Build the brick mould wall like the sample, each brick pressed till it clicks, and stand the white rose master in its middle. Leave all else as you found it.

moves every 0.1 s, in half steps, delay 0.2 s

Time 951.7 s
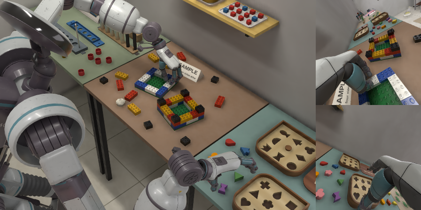C543 R566775455534593513587463533119t521486652i530630654m506630655e465825409 L518809624499600500418499557013t521460654i530427654m506427655e396714669

L501530502t500498500i500500501m500501500
L500540500i500498501m500499501
L500542503496500498500i500496502
L497542502490500490500t500498500i500495501
L496542505489500486500i500495502
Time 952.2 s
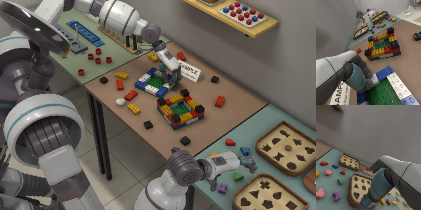C543 R565775455534593513587463533119t521486652i530630654m506630655e465825410 L518811624499600500418499557008t521458653i530431654m506428654e396716669

L498542504t501496500i501496501
Li501500500
Lt503496501i500501500m499500501
Lt503496500
L502530499t503500500i499497499m499497500e503512500
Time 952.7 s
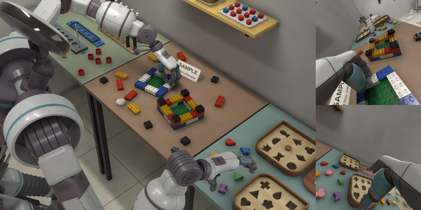C543 R565775455534593513587463533119t521486652i530630654m506630655e465825410 L517811625506600496418507557011t520458653i530426655m506427654e392719670

L501514502m500496500e500502500
L501498502t504501500i500497499m500496500e496500501
L503484500i500499500e497492500
L502476496500500500500t502501500m501500500e497488500
L506470495500500500500t500501500
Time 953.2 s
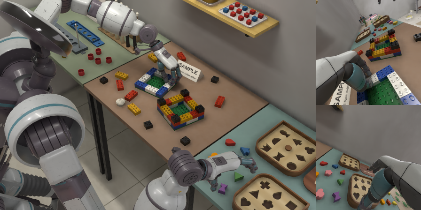C543 R566775455534593513587464533119t521486652i530630654m506630655e466825409 L518811625505600495418507557014t522458653i530423654m505423655e391718670

L519486488501498502500t498505500i500498500m500498500
L546490477501496502500t498508500i500494500m500494500
L569498465502496503500t498510500i500491500m500491500e578478480
L588502457504494505500t499510500i500490500m500490500e602476469
L599502449504492505500e614478461
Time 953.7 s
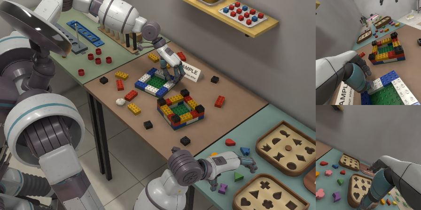C543 R566775455534593513587463533119t521486652i530630654m506630655e465825410 L522806623505600496417506556021t522462654i530421654m506421655e396716669

L604502448504490505500e615480452
L604504448505490504500e614482445
L604506448505490504500e612488439
L604504448505492504500e607490436
L602504449504492502500e602496429
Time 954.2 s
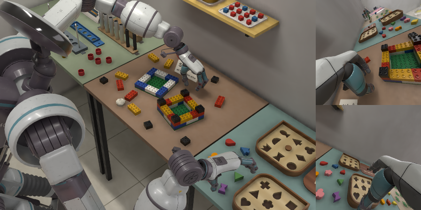C543 R566775455534593513587463533119t521486652i530630654m506630655e466825409 L547807610499600499413500550040t521472653i530412654m506411655e425711658

L593504454504492502500
L578504460504492502500
L556506472
L533510484502496499500
L516510495502498499500
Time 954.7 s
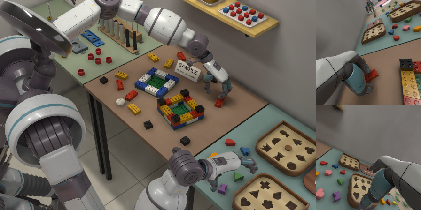C543 R566775455534593513587464533119t521486652i530630654m506630655e466825409 L572808597495600502410495543041t521472653i530411654m506411655e450711641

hold
hold
hold
L500512500
L500522497
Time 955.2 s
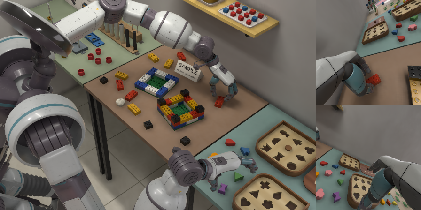C543 R566775455534593513587463533119t521486652i530630654m506630655e466825409 L577810595495600502409495542041t521472653i530411654m506411655e455713637

L500528497e506510495
L500524500t500496500i500501500m500502500e505508496
L501520502t500493500i500504500m500506500e503510498
L501514502t500490500i500508500m500509500
L500508500t500489500i500510501m500511500
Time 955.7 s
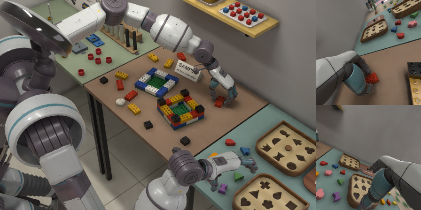C543 R566775455534593513587463533119t521486652i530630654m506630655e466825409 L577816595495600502409495542036t521469654i530413654m506413655e456716636

Lt500500499i500511500m500501499
Lt501490497i500504498m500503498
Lt502478493i500508496m500506497
Lt504468490i500512495m500508497
Lt503471490i500514495
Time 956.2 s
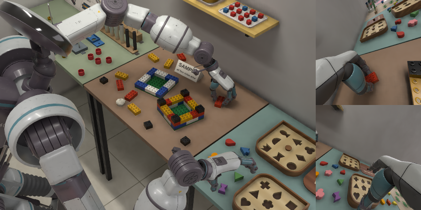C543 R566775455534593513587463533119t521486652i530630654m506630655e465825409 L577817595495600502409495542027t521466653i530418654m506418654e456716636

L500500500t503472491i500516495m501510497
L497492502
L489484509500502500500
L470480520500504500500
L448480535500504500500e455478540
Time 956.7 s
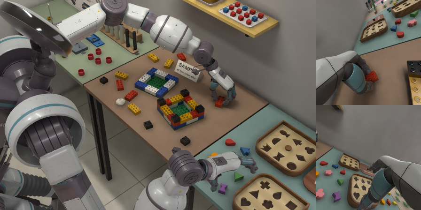C543 R566775455534593513587463533119t521486652i530630654m506630655e466825409 L576815595495600503410495543026t522464653i530418654m506417655e455715637

L427482549500506500500e431476555
L414482559498508501500e418484563
L406486562498508501500e407494566
L405486563498508501500e405496563
L403486564498508501500e404500556
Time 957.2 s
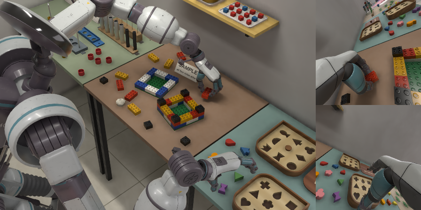C543 R566775455534593513587463533119t521486652i530630654m506630655e466825410 L557810608496600503412495548026t522464653i530418654m506417655e436711651

L403486564498508501500e399504552
L406484565498508501500e401504546
L409488562498508501500e402508540
L420492554500508503500e418512531
L434500543500506503500e431512522
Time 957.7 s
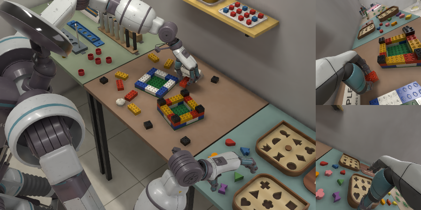C543 R566775455534593513587463533119t521486652i530630654m506630655e465825410 L534806624497600503415496553026t522464653i530418654m506417655e415710663

L459508526e461510512
L481514515e484506505
L494512505
L500506503
hold
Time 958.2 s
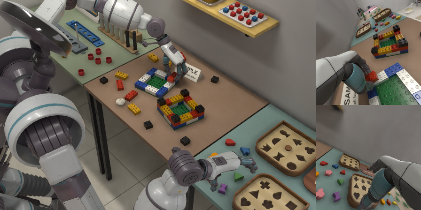C543 R566775455534593513587463533119t521486652i530630654m506630655e465825409 L522808632497600502417496556026t522464653i530418654m506417655e399713668

hold
L497502500499506496500
L496504501498508491500
L496504501498506494500
hold
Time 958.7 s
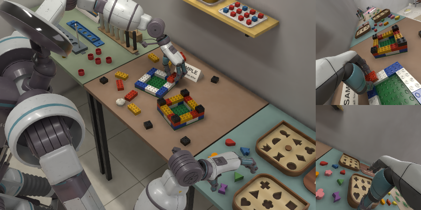C543 R566775455534593513587463533119t521486652i530630654m506630655e465825409 L522808632499600502419498559026t522464653i530418654m506417655e398715669

L500500500
hold
hold
L500502500500498500500
L500504500t503474492i499517495m500512496
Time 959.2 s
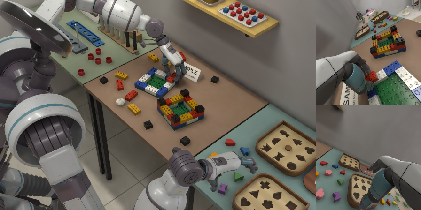C543 R566775455534593513587463533119t521486652i530630654m506630655e465825409 L522808632500600501420499560026t522464653i530418654m506417655e397716669

L500504500498498501500
L500504500
L502502499
hold
L500504500
L497504502
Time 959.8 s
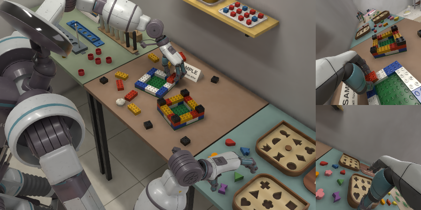C543 R566775455534593513587463533119t521486652i530630654m506630655e465825410 L522809632500600501419499559026t522464653i530418654m506418655e398716669

L497504500
L500502497
L502504499
L502504503
L502512503
L500522500
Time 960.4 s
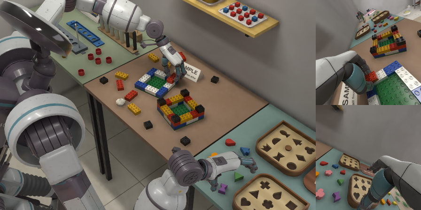C543 R566775455534593513587463533119t521486652i530630654m506630655e465825410 L522809632500600501419499559026t522464653i530418654m506418655e398716669

L498532501
L498540501e509508498
L498540501501500502500t503473491m500510497e509506498
hold
hold
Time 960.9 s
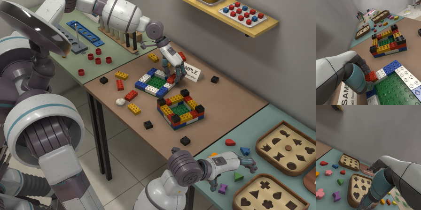C543 R565775454534593513587463533119t521486652i530630654m506630655e465825410 L522810632501600501419500559025t522464653i530418654m506418654e399716669

hold
L500522503t502479494i500512497m501507498
L500508503t501493498i500504499m500503499
L498504501t500501500i500500499m499500500
L498504501i500499500m500499500
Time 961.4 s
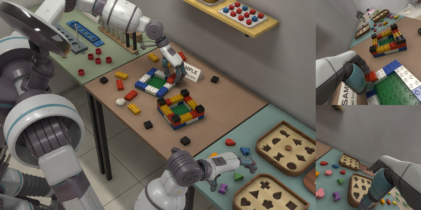C543 R565775454534593513587463533119t521486652i530630654m506630655e465825409 L522810632500600502419499559026t522464653i530418654m506418654e398716669

L498502501t500501500m500499500
L498498501i500499500
L498488501t500503500i500498500m500498500
L493474498t500506500i500495500m500494500
Re501500502 L471462485499500498500i500495500e468478504
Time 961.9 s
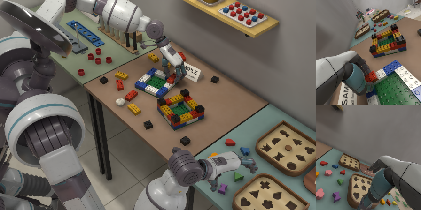C543 R566775455534593513587463533119t521486652i530630654m506630655e465825409 L522810632500600501419499559031t522467653i530416654m505416655e397716669

L444462473e443474508
L418478462498502497500i500499501m500499500e423488511
L402498454496502498500e413500511
L395510452e409508509
L398512452496500498500e408508505
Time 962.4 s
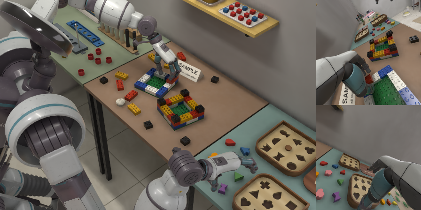C543 R566775455534593513587463533119t521486652i530630654m506630655e465825410 L508803626502600501419501559042t521473653i530411655m505411655e381712671

L397516451496502498500e404526503
L397514451496502498500e402540500
L406514456
L418516462497502500500
L445520474
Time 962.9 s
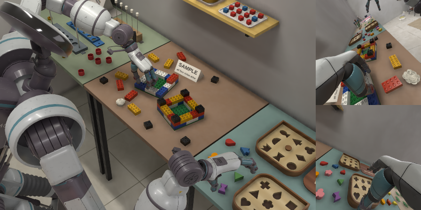C543 R566775455534593513587463533119t521486652i530630654m506630655e466825410 L481805613504600498420504560042t521473653i530411655m505411655e356719671

L472520486
L491514495498500501500
hold
hold
hold
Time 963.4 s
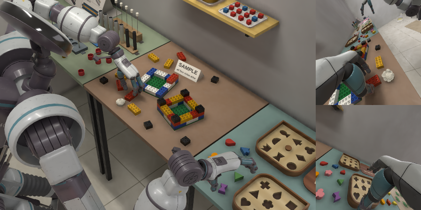C543 R566775455534593513587463533119t521486652i530630654m506630655e466825410 L471809608505600497420505560042t521473653i530411655m505411655e349722671

L501510502
L501520502
L501526502
L500526500500502500500t500499501i500503500m500502500
L500522500t500496501i500507500m500506500
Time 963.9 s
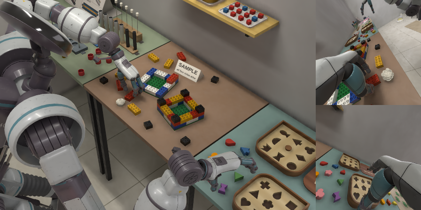C543 R566775455534593513587463533119t521486652i530630654m506630655e466825410 L471811608504600497420505560042t521473653i530411655m505411655e350723671

L500514500t500492501i500510500m500509500
L500506500t500490500i500511500m500510500
L500502500t500489500m500505500
Lt500495498i500505498m501501499
Lt501484495i500511496m501504498
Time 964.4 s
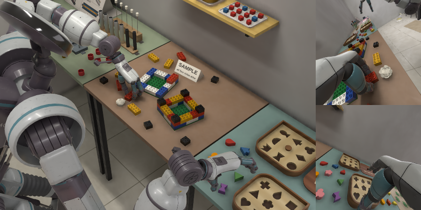C543 R566775455534593513587463533119t521486652i530630654m506630655e466825410 L471816608504600497421506561028t521468654i530420656m505419655e352724671

Lt503474491i499518493m501508496
Lt503470490i499519493m500509496
L500498500i499520493m500510496
L500490500
L501478502
